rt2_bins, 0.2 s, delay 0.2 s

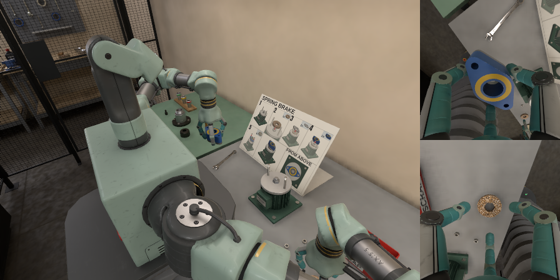R 333 -289 60, 0 1 -100, -94 35 0, 76, tips 0 -47 146, 40 23 146, -40 23 146. L 350 274 214, 0 0 -100, 100 1 0, 56, tips 0 39 147, 30 -17 146, -30 -15 146. Base. Camera -18 -445 758, 36 74 -57, 86 -50 -10

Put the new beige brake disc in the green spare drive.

0 128 128 119 128 128 128 118 128 128 128 128 128 128 128 128 128 128 128 128 128 128 128 182 128 128 128 128 128 128 128 128 128 128 128 128
